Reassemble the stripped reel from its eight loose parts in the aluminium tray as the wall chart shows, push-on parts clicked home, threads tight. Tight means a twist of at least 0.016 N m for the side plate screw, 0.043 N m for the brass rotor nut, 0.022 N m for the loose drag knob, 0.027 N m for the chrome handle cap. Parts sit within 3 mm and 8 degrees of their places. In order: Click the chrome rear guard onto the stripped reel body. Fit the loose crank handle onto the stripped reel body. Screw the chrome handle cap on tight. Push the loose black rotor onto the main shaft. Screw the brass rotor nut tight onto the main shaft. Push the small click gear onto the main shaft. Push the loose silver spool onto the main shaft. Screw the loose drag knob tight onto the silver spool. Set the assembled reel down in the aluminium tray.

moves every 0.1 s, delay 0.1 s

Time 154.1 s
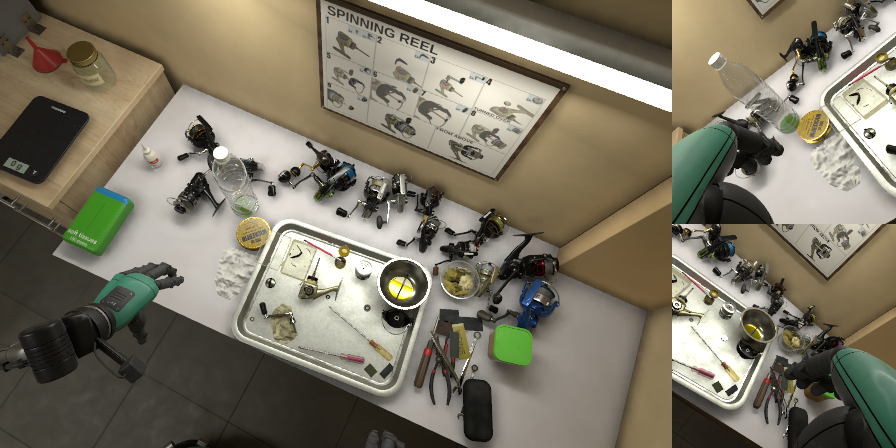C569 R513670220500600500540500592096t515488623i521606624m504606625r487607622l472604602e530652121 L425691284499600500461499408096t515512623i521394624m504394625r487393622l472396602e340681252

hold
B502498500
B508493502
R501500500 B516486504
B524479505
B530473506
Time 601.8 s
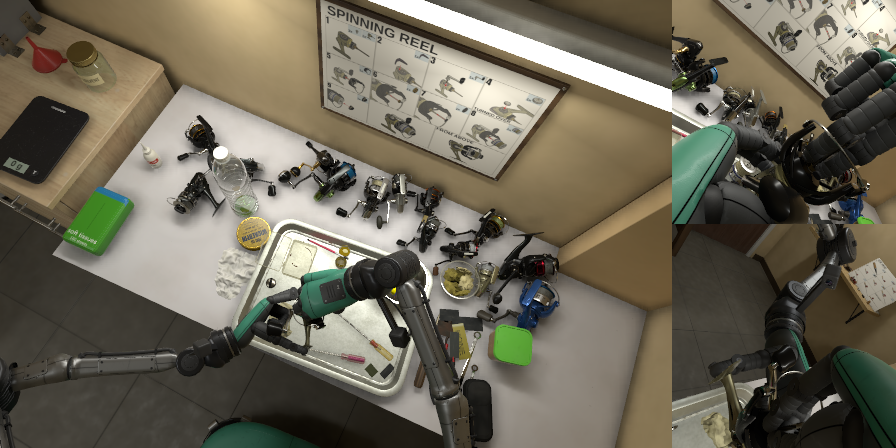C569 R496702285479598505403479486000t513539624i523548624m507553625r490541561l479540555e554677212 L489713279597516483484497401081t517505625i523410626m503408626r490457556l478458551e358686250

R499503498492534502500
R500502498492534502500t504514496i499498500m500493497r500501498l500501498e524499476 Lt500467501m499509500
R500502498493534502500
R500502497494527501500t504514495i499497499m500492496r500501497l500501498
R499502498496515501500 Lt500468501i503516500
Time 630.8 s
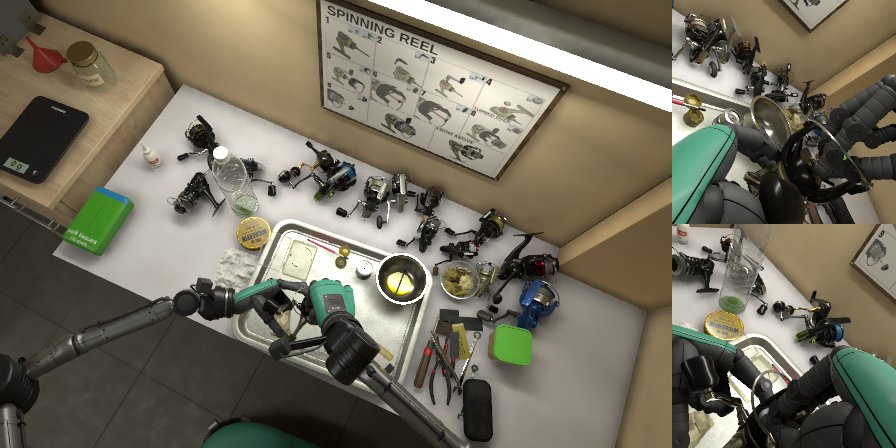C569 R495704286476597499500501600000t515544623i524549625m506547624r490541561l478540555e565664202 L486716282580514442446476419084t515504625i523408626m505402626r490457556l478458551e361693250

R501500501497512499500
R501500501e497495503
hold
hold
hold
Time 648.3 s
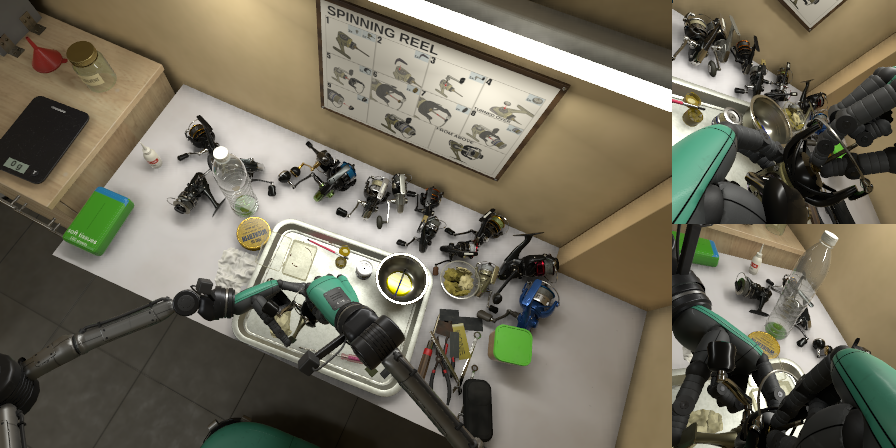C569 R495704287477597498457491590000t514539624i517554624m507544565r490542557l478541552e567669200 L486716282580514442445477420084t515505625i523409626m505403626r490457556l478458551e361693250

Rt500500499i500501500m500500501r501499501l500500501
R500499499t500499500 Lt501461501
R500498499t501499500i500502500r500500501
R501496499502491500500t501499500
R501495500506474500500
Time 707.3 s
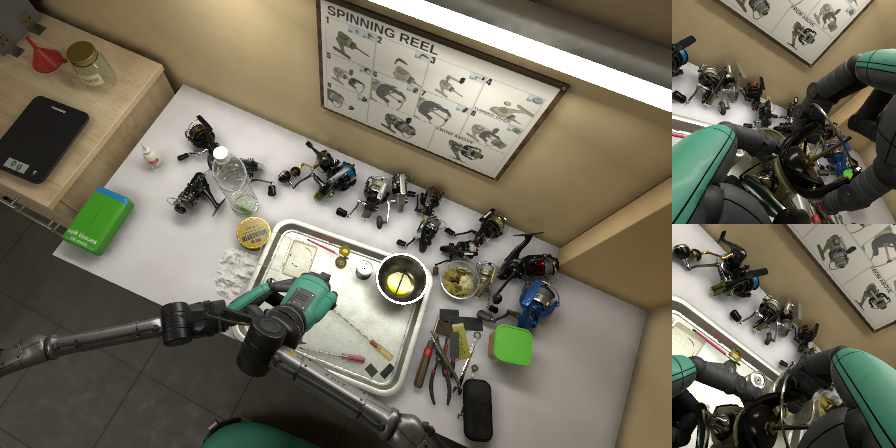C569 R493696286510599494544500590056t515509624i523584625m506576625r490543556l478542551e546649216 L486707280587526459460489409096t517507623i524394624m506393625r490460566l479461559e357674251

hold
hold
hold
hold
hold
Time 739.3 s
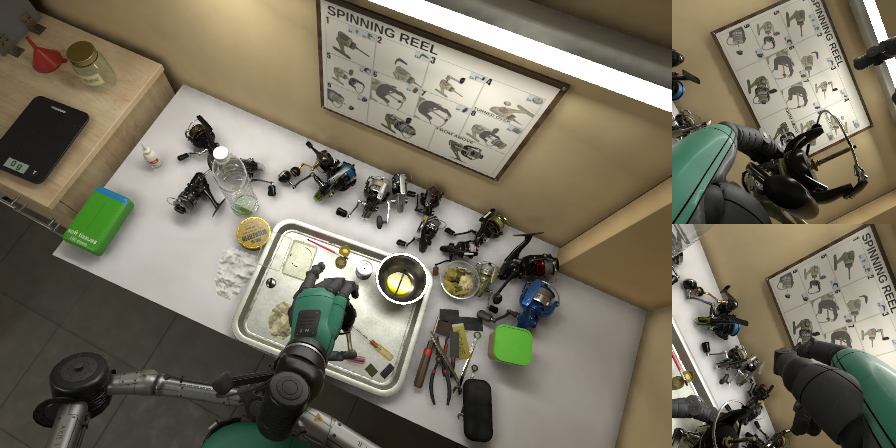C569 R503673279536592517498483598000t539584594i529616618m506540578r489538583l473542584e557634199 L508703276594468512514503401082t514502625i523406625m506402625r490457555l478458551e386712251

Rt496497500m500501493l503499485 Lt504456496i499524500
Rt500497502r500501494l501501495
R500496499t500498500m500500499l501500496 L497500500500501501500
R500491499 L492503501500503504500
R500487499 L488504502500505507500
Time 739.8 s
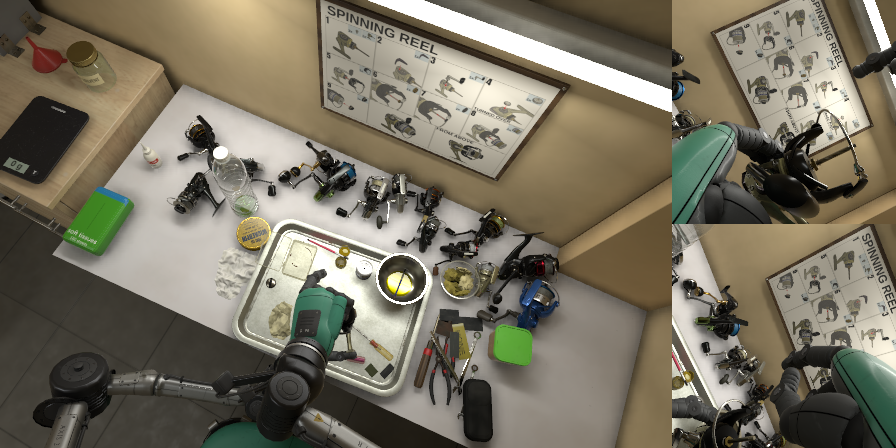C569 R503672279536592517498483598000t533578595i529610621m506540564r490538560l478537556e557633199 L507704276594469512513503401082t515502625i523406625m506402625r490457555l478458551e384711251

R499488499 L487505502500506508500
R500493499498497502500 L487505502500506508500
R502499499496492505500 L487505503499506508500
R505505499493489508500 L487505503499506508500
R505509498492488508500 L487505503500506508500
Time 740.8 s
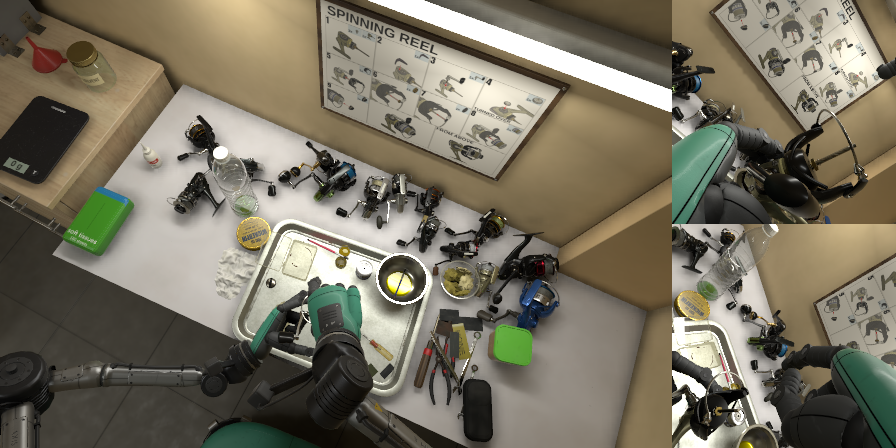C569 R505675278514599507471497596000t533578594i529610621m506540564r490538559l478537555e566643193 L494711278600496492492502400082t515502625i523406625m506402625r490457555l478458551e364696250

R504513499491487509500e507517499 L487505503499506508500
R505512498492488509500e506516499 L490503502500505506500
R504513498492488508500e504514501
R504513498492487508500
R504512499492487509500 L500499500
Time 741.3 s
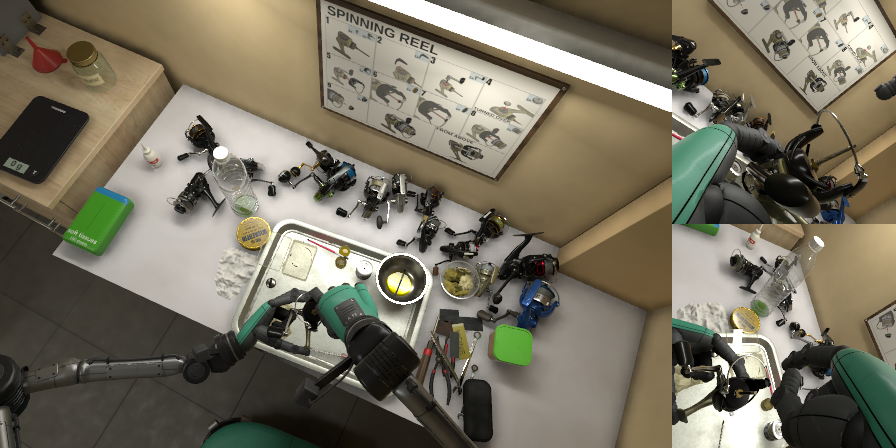C569 R506682276499600495451504587000t533578594i529610621m506540564r490538559l478537555e569651193 L490713278599505484484500401082t515502625i523406625m506402625r490457555l478458551e360691249

R503510499493490507500
R502506499496495504500
hold
hold
R499499499
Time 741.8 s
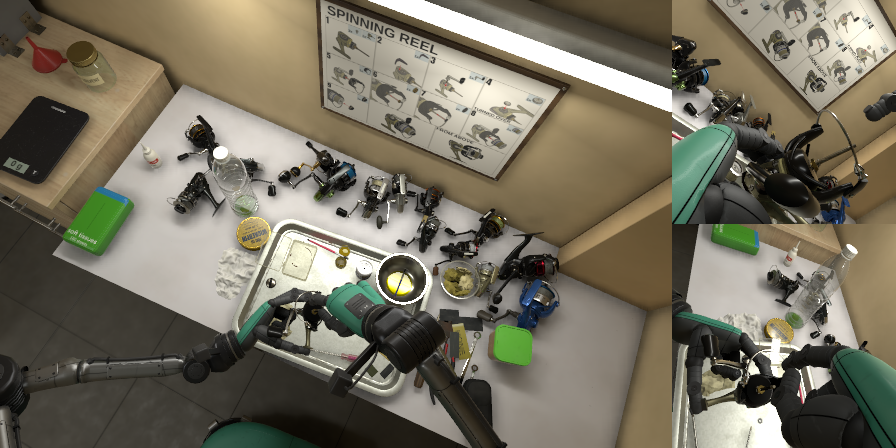C569 R507685276492599487440506580000t533578594i529610621m506540564r490538559l478537555e569654194 L490713278599505484484500401082t515502625i523406625m506402625r490457555l478458551e360691249

hold
R499505500500499500500
R499511500501498501500
R498515500
R498515501501499501500
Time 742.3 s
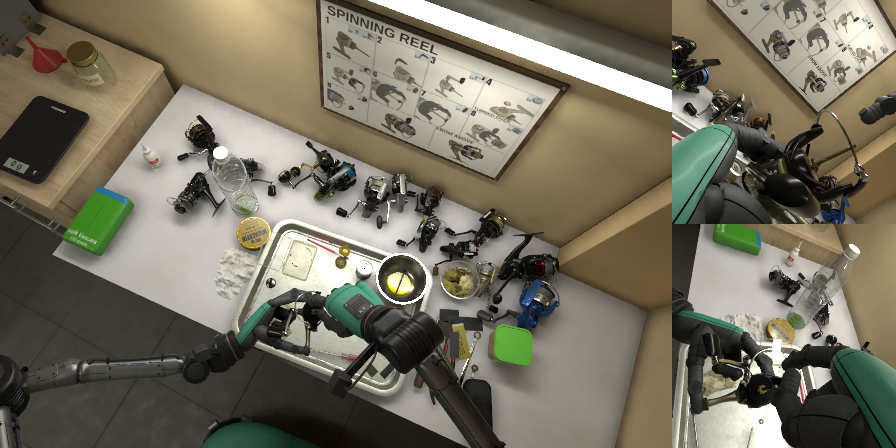C569 R507688276492599488439505579000t533578594i529610621m506540564r490538559l478537555e570656194 L490713278599505484484500401082t515502625i523406625m506402625r490457555l478458551e360691249

R497514501
R497514501
R497514501
R497514501
R497514500
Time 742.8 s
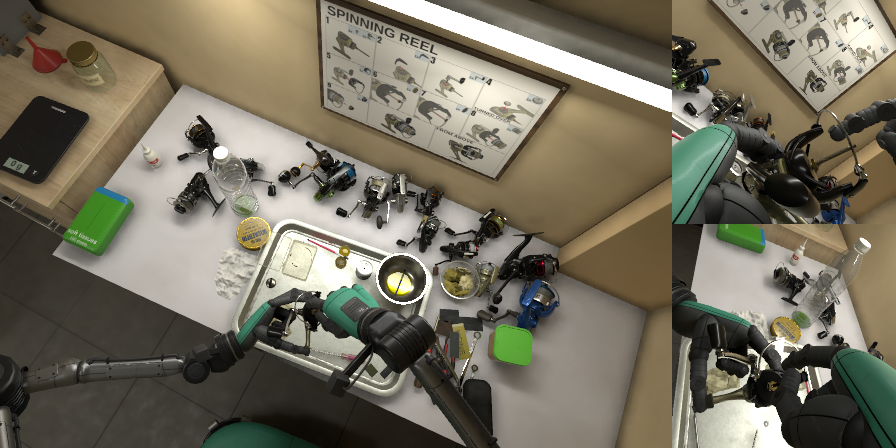C569 R505695277491599488439504579000t533578594i529610621m506540564r490538559l478537555e570659195 L490713278599505484484500401082t515502625i523406625m506402625r490457555l478458551e360691249

R496514500e499502502 Lt502457496
R497509500
hold
hold
hold
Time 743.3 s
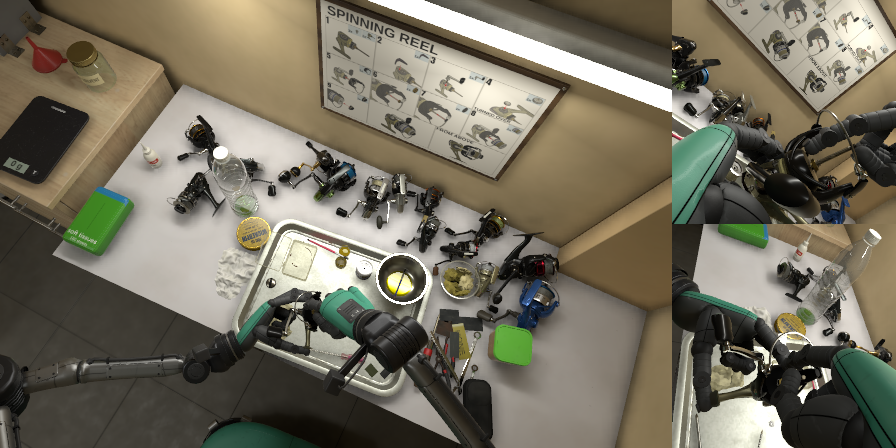C569 R504700277491599488439504579000t533578594i529610621m506540564r490538559l478537555e570660195 L490713278599505484484500401082t515502625i523406625m506403625r490457555l478458551e360691249

R502500499500499500500
R503501498
R504502497500499501500
R504501497
R504501499500500502500
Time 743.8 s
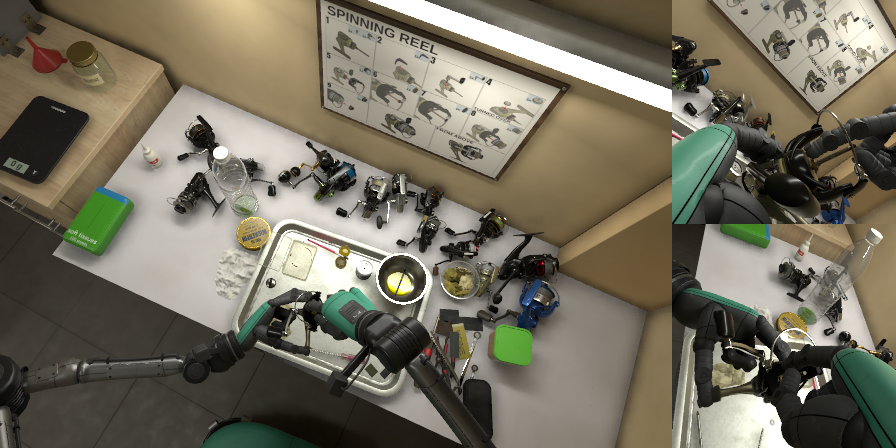C569 R505701276491599488438504578000t533578594i529610621m506540564r490538559l478537555e571661194 L490713278599505484484500401082t515502625i523406625m506403625r490457555l478458551e360691249

R503501501499500502500
R503501502499499502500
R502501502499499502500i500499500
R503501502499500503500
R503501501
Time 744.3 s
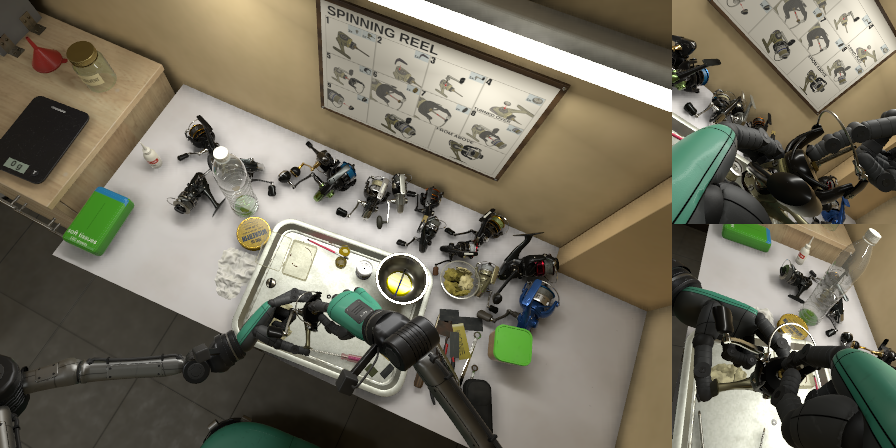C569 R507701277487598487437502578000t533578594i529610621m506540564r490538559l478537555e571662194 L490713278599505484484500401082t515502625i523406626m506403625r490457555l478458551e360691249

R502501500500500502500
hold
hold
Ri499499501
hold
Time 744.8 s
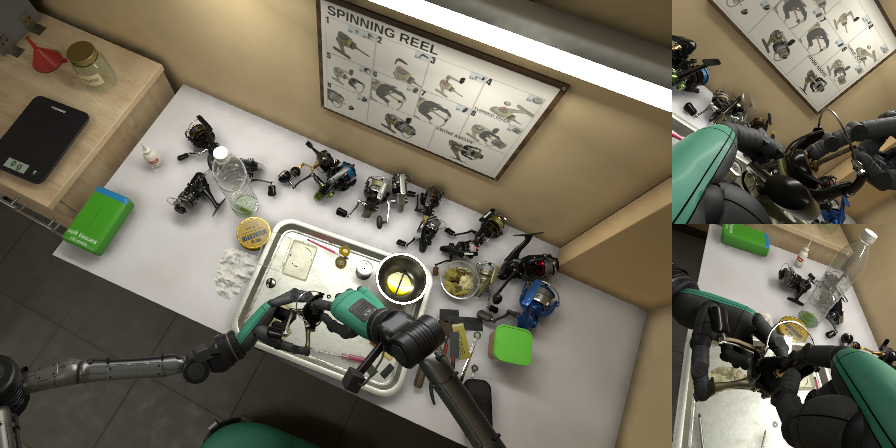C569 R507702277485598487437501578000t533578594i529610621m506540564r490538559l478537555e571663193 L490713278599505484484500401082t515502625i523406626m506403625r490457555l478458551e360691249

hold
R501500498
R501501498
R502502498500500501500
R502502499i500498501
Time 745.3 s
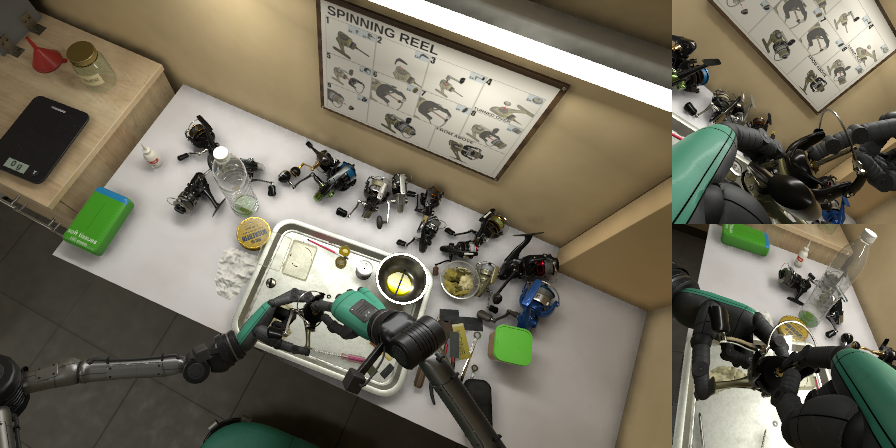C569 R508702277485598487437501578000t533578594i528611621m506540564r490538559l478537555e571664193 L490713278599505484484500401082t515502625i523406626m506403625r490457555l478458551e360691249

R502502499500500501500i501498501
R501501499500499501500
Ri501499500
Ri500497501
hold
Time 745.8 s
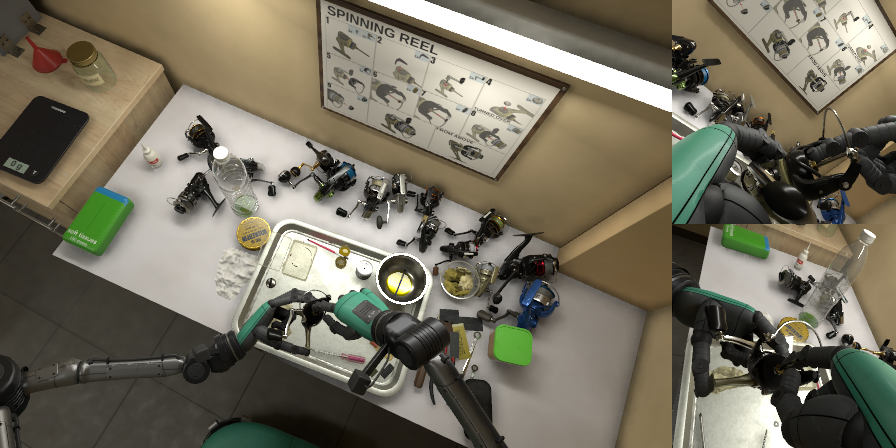C569 R509702277483598487437499577000t533578594i529612621m506540564r490538559l478537555e572664192 L490713278599505484484500401082t514502625i523407626m506403625r490457555l478458551e360691249

hold
Ri501497501
hold
R501500499i501497501
Ri500496501
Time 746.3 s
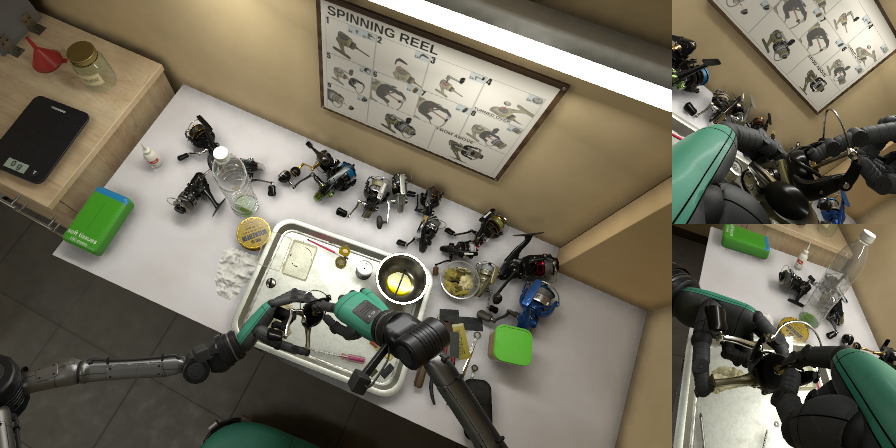C569 R509702277483598487437499578000t533578594i529611621m506540564r490538559l478537555e572664192 L490713278599505484484500401082t514502625i523407626m506403625r490457555l478458551e360691249

R502501499
R502501498i500496501
Lt505456496m499520499
hold
R499500499i501496501
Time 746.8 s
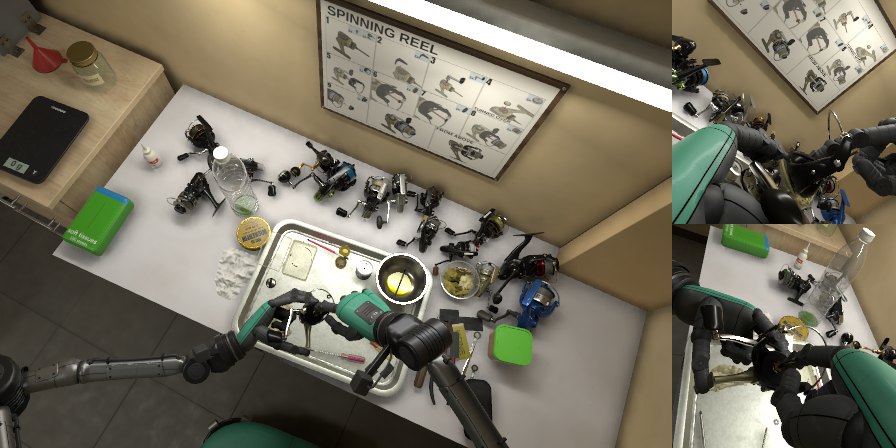C569 R509703276483598487437499578000t533578594i528610621m506540564r490538559l478537555e572665191 L490713278599505484484500401082t514502625i523407626m505404625r490457555l478458551e360691249

hold
hold
R500500498i501495502
R501500497i502497502
Ri502496502
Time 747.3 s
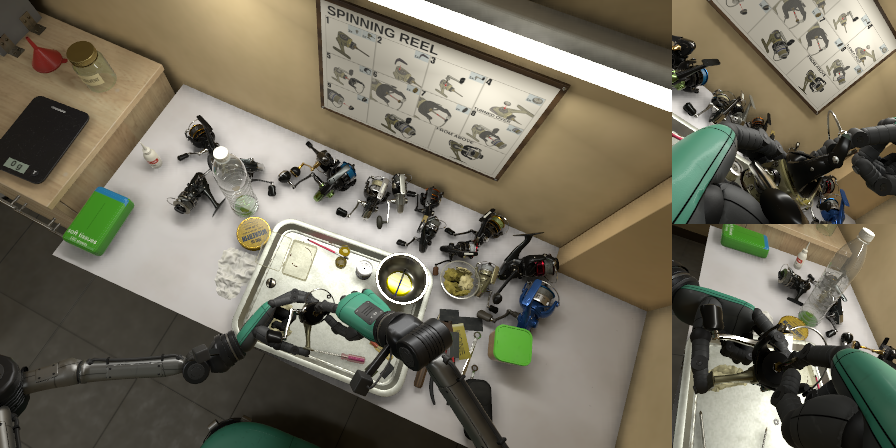C569 R510703276483598487437499578000t533578594i528609621m506540564r490538559l478537555e572665191 L490713278599505484484500401082t514503625i523407626m505404625r490457555l478458551e360691249

R501501497i502497501
R502501499 Lt506456496
R504501501
R502500504
R498499505500500500500
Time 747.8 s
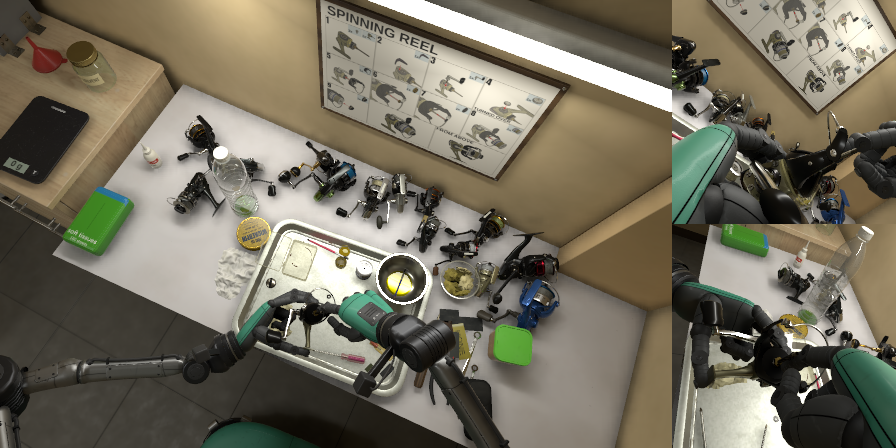C569 R511703276483598487437500578000t533578594i529608622m506540564r490538559l478537555e572665191 L490713278599505485484500401082t517502625i523407626m505405625r490457555l478458551e360691249

R494497505i501500500
R493496503i501502499 Lt501456496
R492496501500500498500i501503499
R493497499500500497500
R496499497i500502499 Lt500456496m501519499
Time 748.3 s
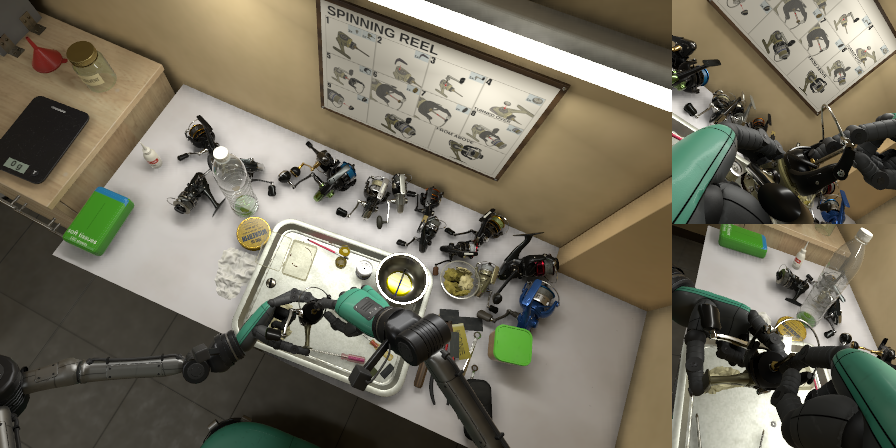C569 R508702278484598486437501578000t533578594i530608622m506540564r490538559l478537555e571664194 L490713278599505485485500401082t517502625i523407626m505404625r490457555l478458551e360691249

R500500495i500502500
R502501495500500501500
R502501497500500502500
R502502499500499502500i500498500
R502501499i499498500
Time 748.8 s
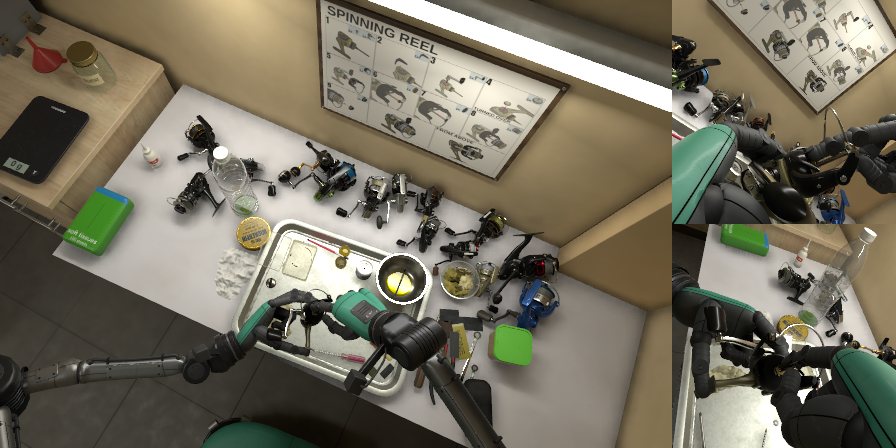C569 R508702276483598487437500578000t533578594i530612621m506540564r490538559l478537555e572664192 L490713278599505484484500401082t514502625i523407626m506404625r490457555l478458551e360691249

R502501499
R502501498i500498501e501497498
R502501498i500497501
R502500498
R502500498i500495502
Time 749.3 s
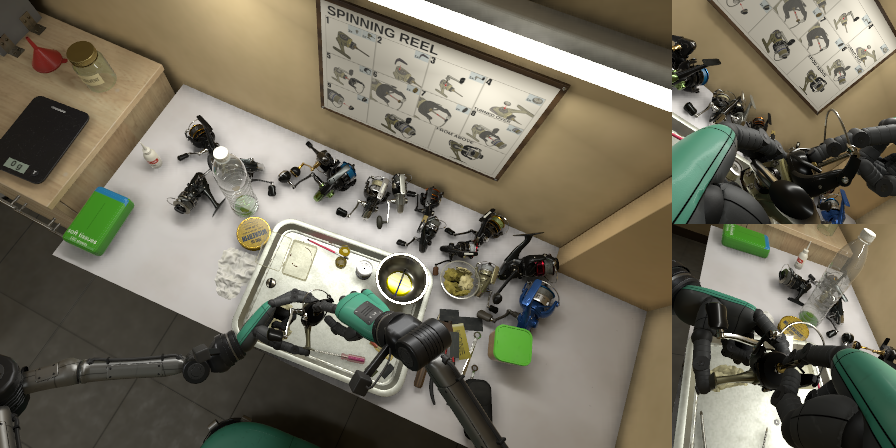C569 R509703276483598487437499578000t533578594i529612620m506540564r490538559l478537555e572664191 L490713278599505484484500401082t514502625i523407626m506404625r490457555l478458551e360691249

R502501497i500495502
L499499500500500500500
Ri501494502
Lt506456496i500523499
hold
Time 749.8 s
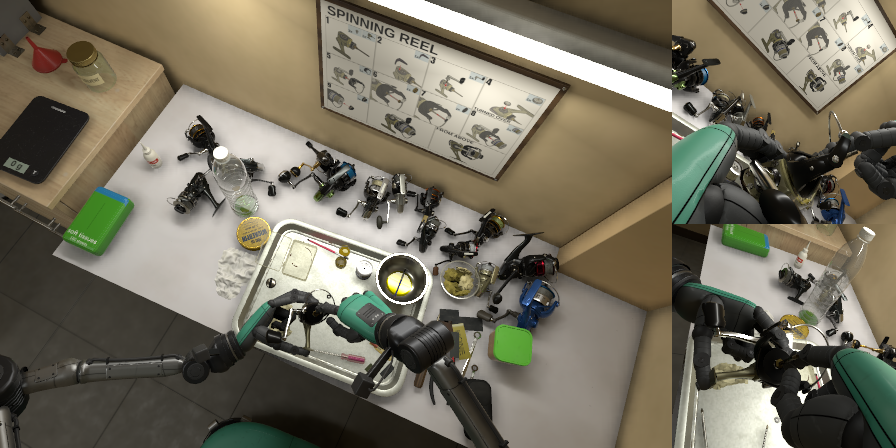C569 R510703276483598487437499578000t533578594i528610621m506540564r490538559l478537555e573664191 L490713278599506484484500401082t513502624i523407626m506404625r490457555l478458551e359691249

hold
R501501501
R503501502500500500500i502497501
R501500504
R498498505
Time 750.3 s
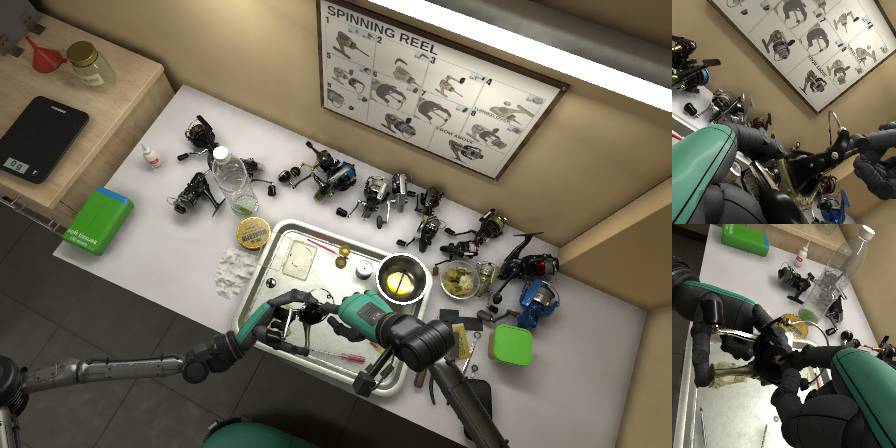C569 R511703276483598487437499578000t533578594i529607622m506540564r490538559l478537555e572664191 L490713278599505484484500401081t515502625i524407625m506405626r490457555l478458551e360691249

R494498505i500503499
R493497503i499503499
R492497501500500499500i499504499
R493496500500500498500i500503499
R496498499500500498500i500501500
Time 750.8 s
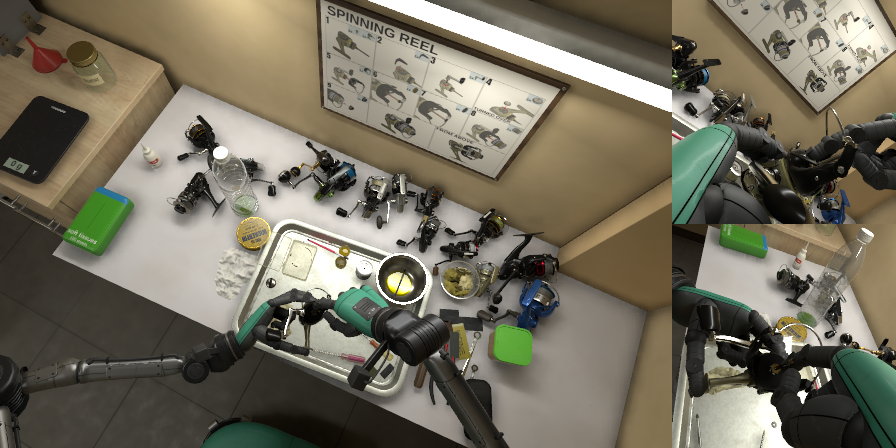C569 R508702278483598487437500578000t533578594i529609621m506540564r490538559l478537555e571664194 L490713278599505484484500401081t515502625i524407625m506405626r490457555l478458551e360691249

R499499497
R501501496
R501501496
R500501497
R500500498
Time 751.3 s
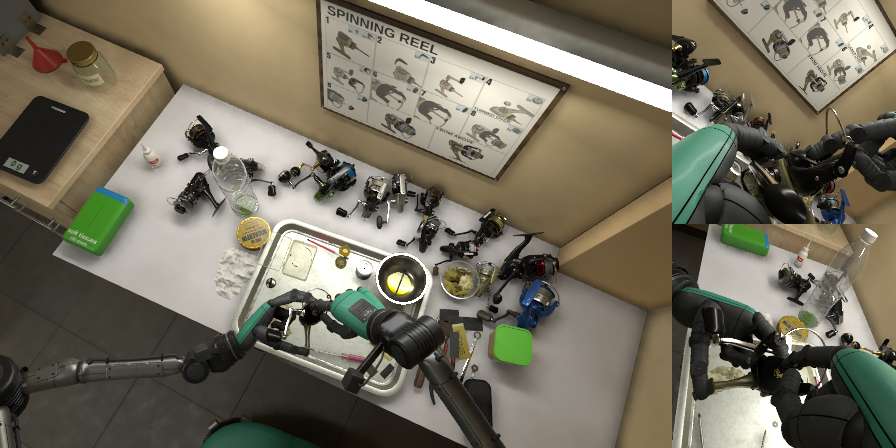C569 R508702277485598487437501578000t533578594i528611621m506540564r490538559l478537555e571663193 L490713278599506484484500401082t515503625i524407625m506405626r490457555l478458551e360691249

hold
R500500499
Ri501498500 Lt505455496m499518498
L500499500
Ri501497501
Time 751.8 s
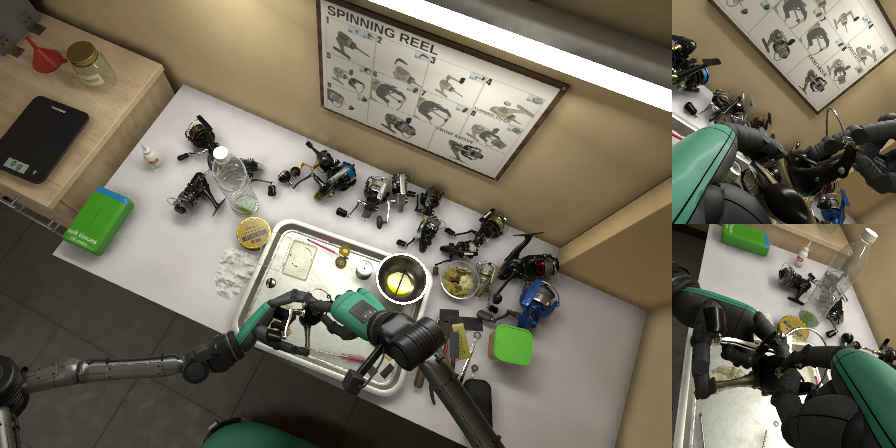C569 R508702277485598487437501578000t533578594i529612621m506540564r490538559l478537555e571663193 L490713278599506484484500401081t516503625i524407625m506405625r490457555l478458551e360691249

R501500500499500501500i501496501
R502501500499500502500
Ri500496501
Ri500496502 Lt502455496
hold
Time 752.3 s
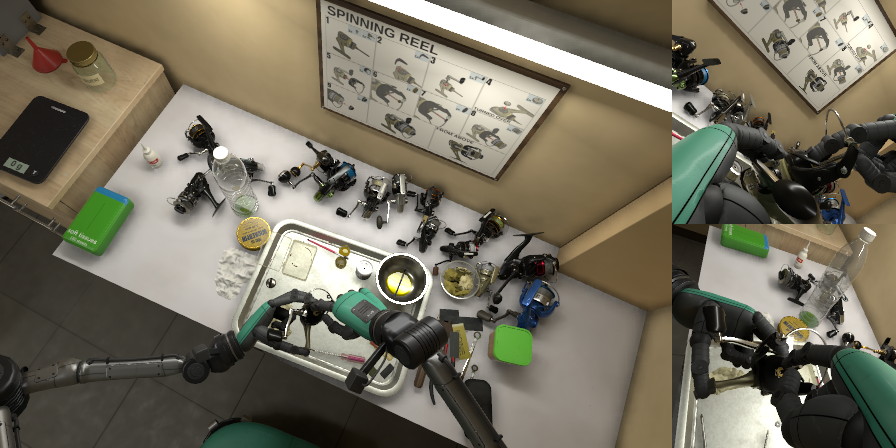C569 R508702277483597486438500578000t533578594i529611620m506540564r490538559l478537555e572664192 L490713278599506484484500401081t517503625i524407625m505405625r490457555l478458551e360691249

R500500499
R500500499500499500500
hold
Ri499496502
hold
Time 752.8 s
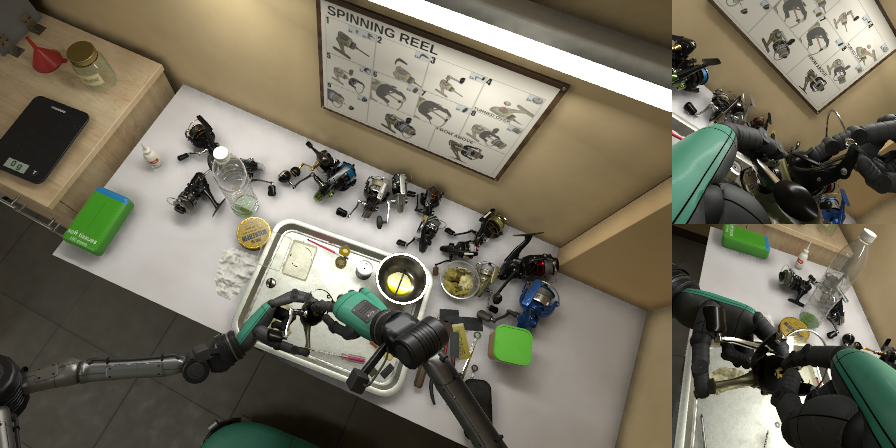C569 R508702277482597486437500578000t533578594i529610621m506540564r490538559l478537555e572664192 L490713278599506484484500401081t515503625i524407625m505405625r490457555l478458551e360691249

R501500499
R502501499500500500500
Ri500496501
hold
R500500499i500497501
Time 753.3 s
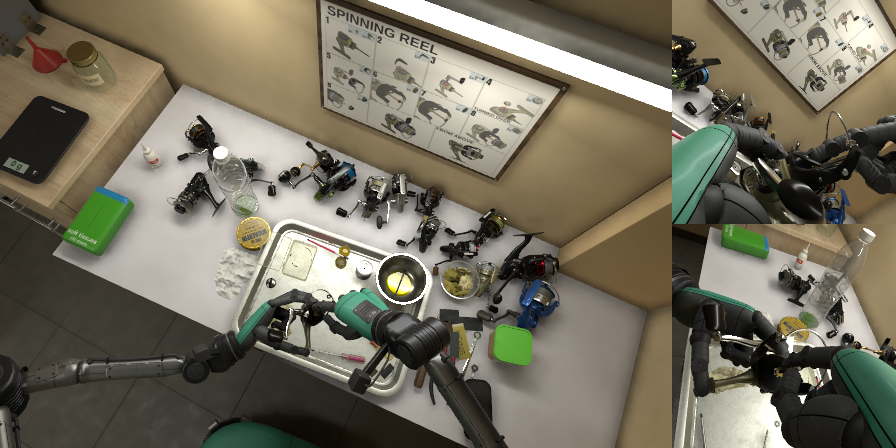C569 R509703277482597486437499578000t533578594i528610621m506540564r490538559l478537555e572664192 L490713278599506484484500401081t515503625i524407625m505405625r490457555l478458551e360691249

Ri500496501
hold
hold
R502497501i501495501
R503493502
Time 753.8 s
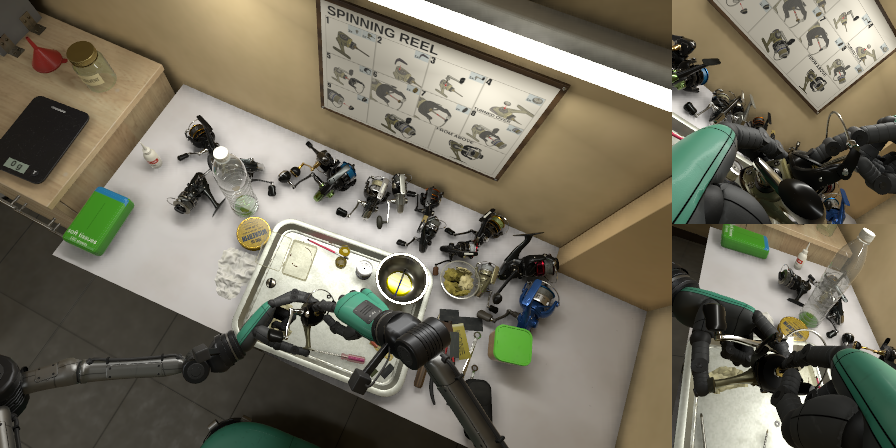C569 R509703277482597486437499578000t533578594i528610621m506540564r490538559l478537555e572664192 L490713278599506484484500401081t515503625i524407625m505405625r490457555l478458551e360691249

R505485501
R505478500i500498501
R503475500i500499501e499488500
R498477501501500500500i500502500
R490480505506501502500i500503499
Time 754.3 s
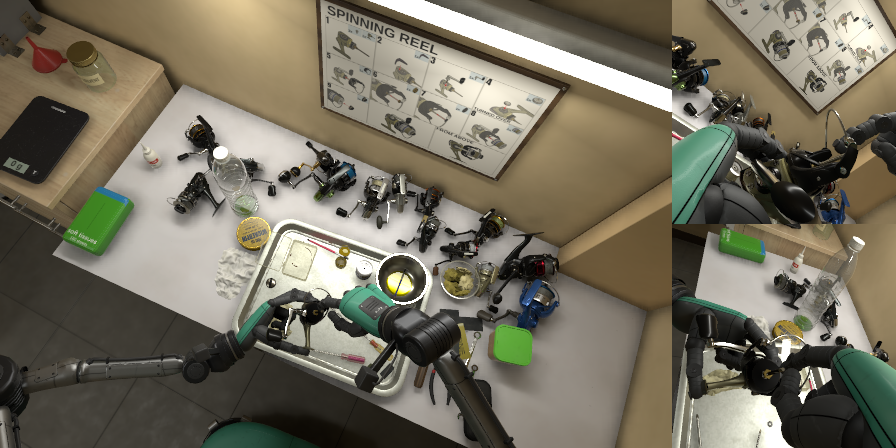C569 R510694277482597486437499578000t533578594i529606622m506540564r490538559l478537555e571660192 L490713278599505484484500401081t515502625i524407625m505405625r490457555l478458551e360691249

R483483508512501504500i500503499
R477485511516502506500i500502499
R474487511516502506500
R481492508510501504500
hold
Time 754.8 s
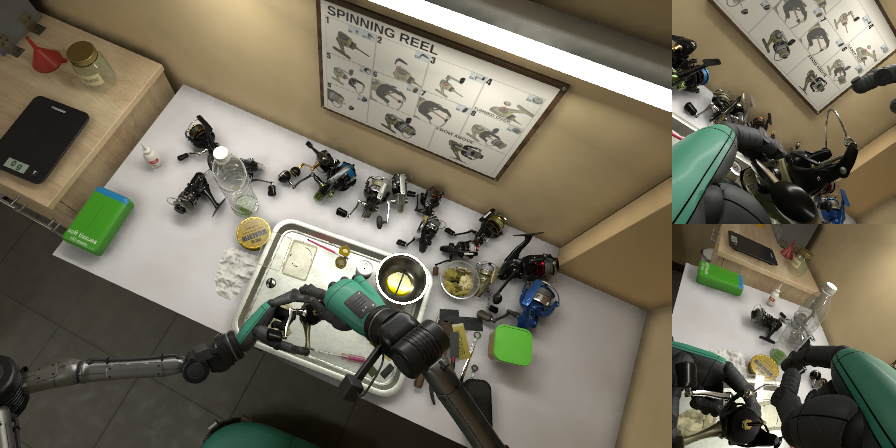C569 R501686283475597507440479577000t533578594i529609621m506540564r490538559l478537555e571661192 L490713278599505484484500401081t516502625i524407625m505405625r490457555l478458551e360691249

hold
hold
hold
R500499499t500499503i499500501
Rt499485516i496499501m500500501
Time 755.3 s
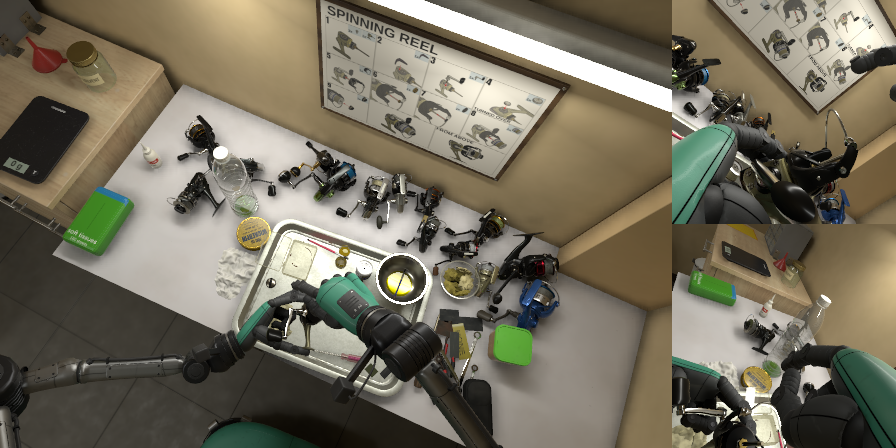C569 R500686283475596509440477577000t533578594i529610621m506540564r490538559l478537555e571661192 L490713278599505484484500401081t516502625i524407625m505405625r490457555l478458551e360691249

Rt494459529i491498502m500501505r500501501l500501501
Rt489431528i489496502m501501506r500502505
Rt486428514m501502508r500501505l501501504
Rt487448501i494497501m500503506
Rt492473495i497499500r500500502
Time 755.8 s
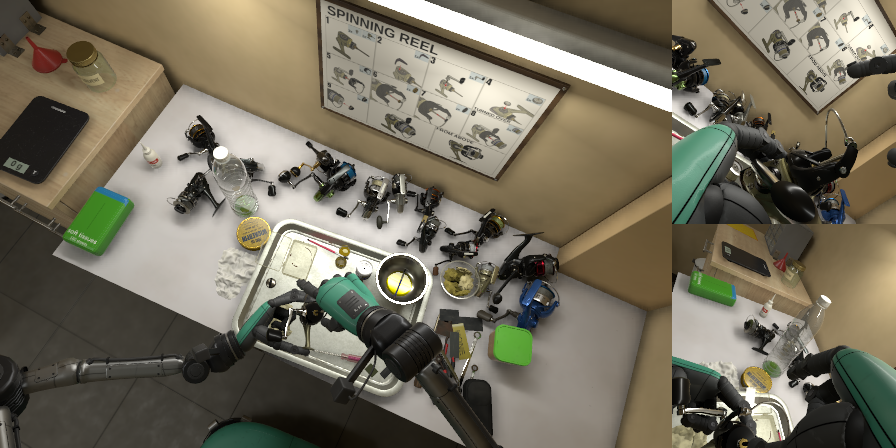C569 R500686283475596509440477577054t521505627i517606624m507542572r490539564l479538557e571661192 L490713278599505484484500401081t516502625i524407625m505405625r490457555l478458551e360691249

Rr500501501
Rt499497499r500501501l500501501
Rt500504501i500496501r500501501
Rt500510502i500488502
R499500500t500514501i500483502
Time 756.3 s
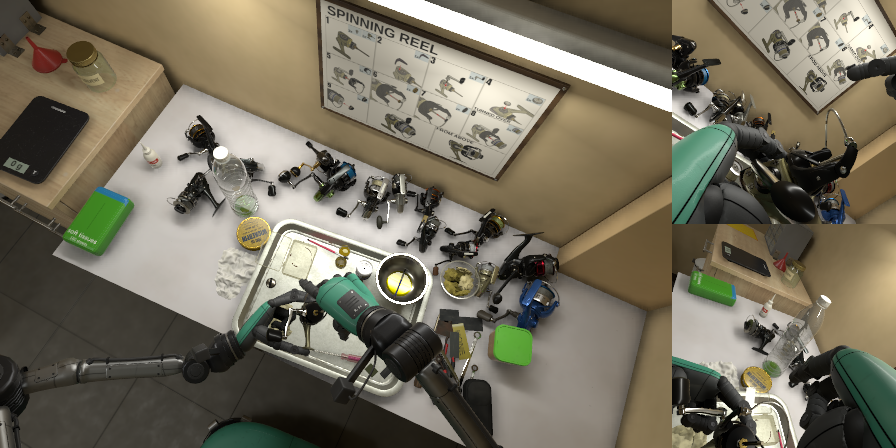C569 R500686283475596509440477577067t515491624i515603624m506544574r490540565l479539559e571661192 L490713278599505484484500401081t516502625i524407625m505405625r490457555l478458551e360691249

Rt500513500i500486500
Rt500510500i500489500
Rt500511500i500489500
Rt500513500i500488500 Lt502456496i499523500m500517499
Rt500511500i500488500
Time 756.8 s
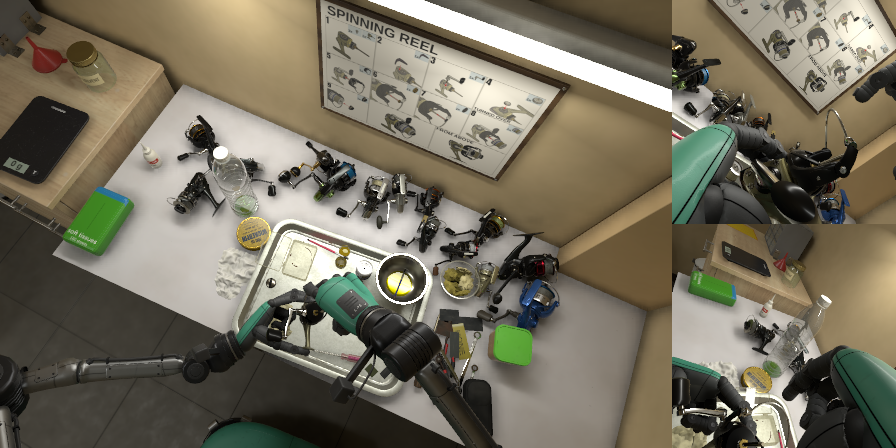C569 R500686283475596509440478577037t515510625i515581626m506544574r490540566l479539560e571661192 L490713278599505484484500401081t516502625i524407625m505405625r490457555l478458551e360691249

Rt500509500i500488500
Rt500509500i500488500
Rt500509500i500494500
Rt500511500i500494500
Rt501504499i501493499
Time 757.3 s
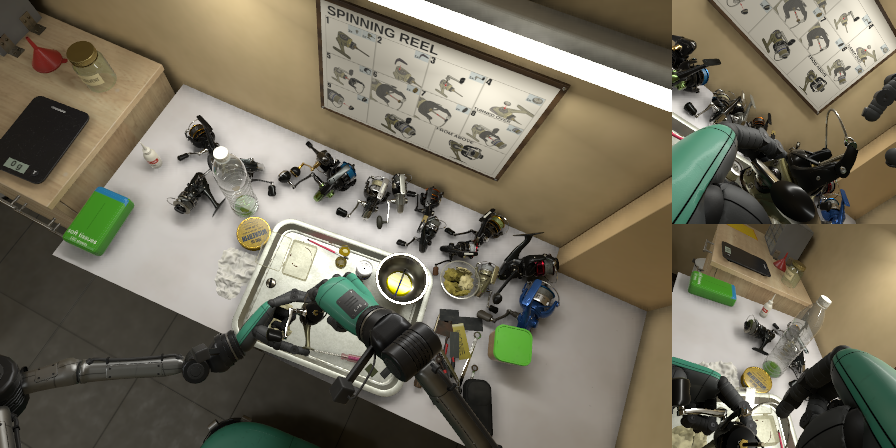C569 R500686283475596509440478577014t515525625i515565626m506544574r490540566l479539560e571661192 L490713278599505484484500401081t515502625i523407625m506405625r490457555l478458551e360691249

Rt500501500i500498500
Rt500503500i500499500
Rt500510497i501491497m500500499r500500499l500500499
Rt500501500i499500500r499500500
R500500500t500500501i500502500m500500501r500500501l501500500
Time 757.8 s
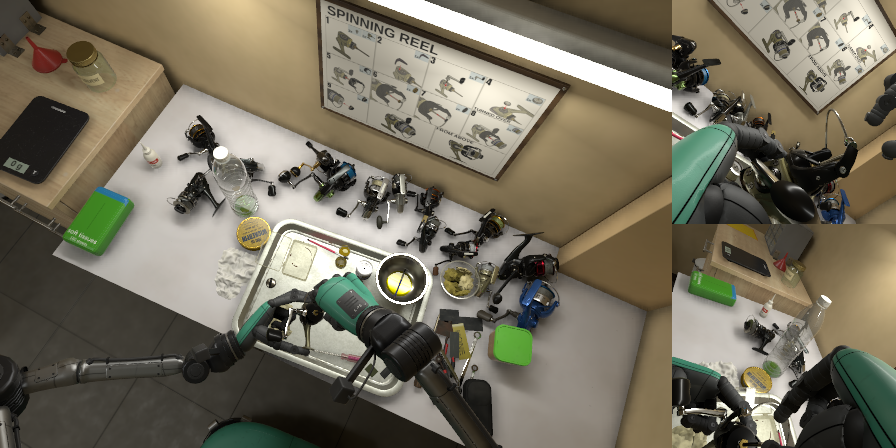C569 R500686283475596509440478577001t515534623i516557624m506544574r490540565l479539559e571661192 L490713278599505484484500401081t515502625i523407625m506405625r490457555l478458551e360691249

Rt500497501m500500501l500500501
R500501500
hold
hold
R499500499
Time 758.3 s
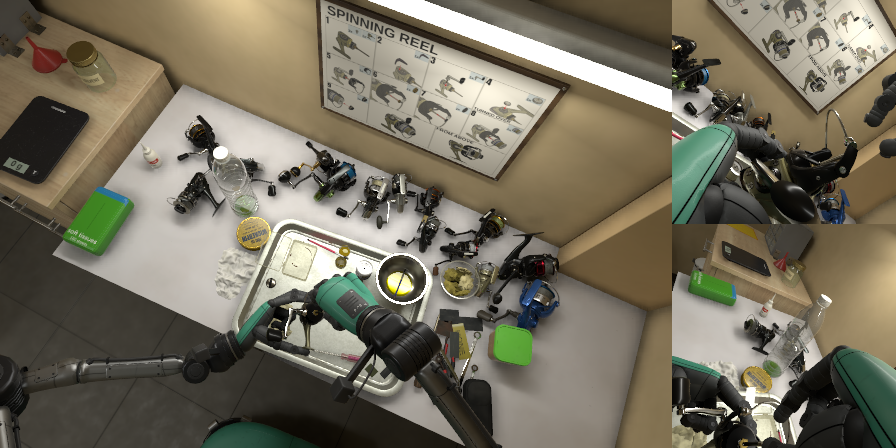C569 R500686283475596509440478577005t515532624i516561625m506544575r490540566l478539560e571662193 L490713278599505484484500401081t515502625i523407625m506405625r490457555l478458551e360691249

hold
R499501500
hold
hold
R500500499
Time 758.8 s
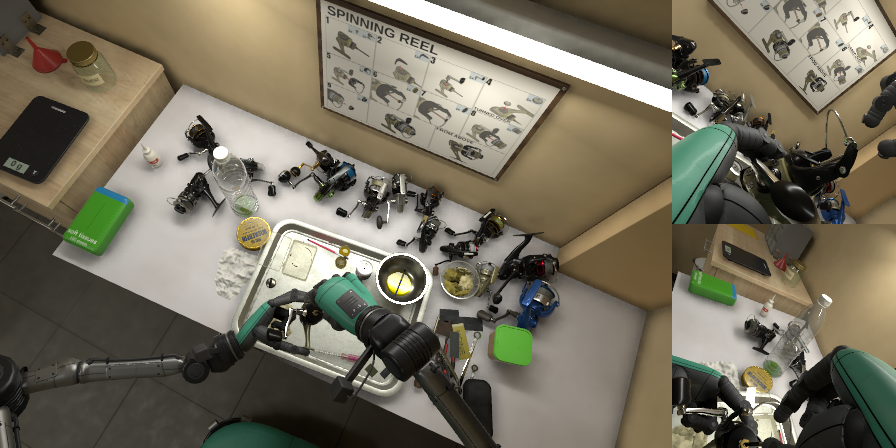C569 R500687283475596509440478577005t515532624i516561625m506544575r490540566l478539560e571662193 L490713278599505484484500401081t515502625i523407625m506405625r490457555l478458551e360691249

hold
R500501500
R499501500
hold
hold
